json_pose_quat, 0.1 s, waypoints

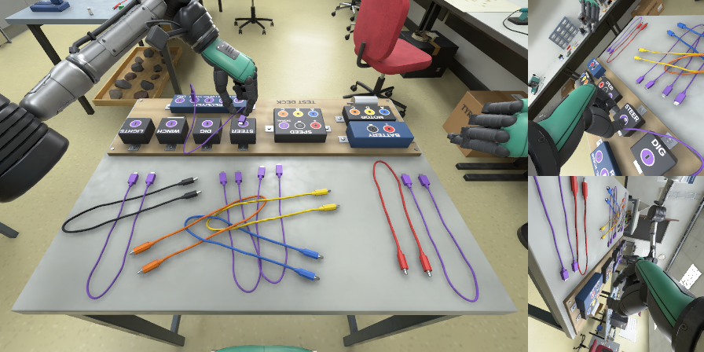R 476 -345 132, 80 21 -56, -26 97 0, 12, tips 15 27 124, 15 66 125, 7 43 74, -10 40 66, -21 39 60. L 606 55 92, 1 0 -100, 22 98 0, 5, tips 15 -33 124, 16 -63 125, 6 -44 73, -10 -40 66, -21 -39 60. Base. Head 0 40. Camera 162 0 399, 64 0 -77, 0 -100 0
{"right": {"position": [0.476, -0.345, 0.132], "rotation": [0.466, -0.115, 0.876, 0.060], "gripper": 0.012, "thumb": [0.015, 0.027, 0.124], "index": [0.015, 0.066, 0.125], "middle": [0.007, 0.043, 0.074], "ring": [-0.010, 0.040, 0.066], "little": [-0.021, 0.039, 0.060]}, "left": {"position": [0.606, 0.055, 0.092], "rotation": [0.003, 0.111, 0.994, -0.001], "gripper": 0.005, "thumb": [0.015, -0.033, 0.124], "index": [0.016, -0.063, 0.125], "middle": [0.006, -0.044, 0.073], "ring": [-0.010, -0.040, 0.066], "little": [-0.021, -0.039, 0.060]}, "base": [0.000, 0.000, 0.000], "head": [0.000, 0.697]}

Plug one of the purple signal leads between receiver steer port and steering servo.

{"right": {"position": [0.476, -0.344, 0.132], "middle": [0.006, 0.043, 0.074]}, "left": {"position": [0.601, 0.058, 0.085], "rotation": [0.004, 0.110, 0.994, -0.002], "gripper": 0.002, "thumb": [0.015, -0.034, 0.123], "index": [0.016, -0.062, 0.125], "middle": [0.006, -0.044, 0.074], "little": [-0.021, -0.039, 0.059]}, "head": [0.003, 0.695]}
